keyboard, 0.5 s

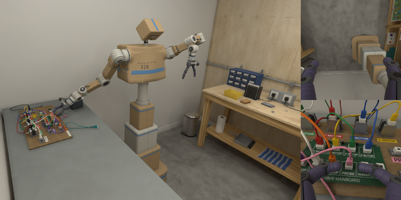R -748 769 1423, -66 53 -52, -63 -3 77, 30, tips 0 -26 131, 0 21 131. L 366 435 1643, 0 100 0, -79 0 -61, 126, tips 0 75 146, 0 -74 147. Base. Camera 814, 2 38 92, 100 -6 0

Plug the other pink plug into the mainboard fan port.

R> d3 r4 w3 x5 thumb 0 2 0 index 0 -1 0
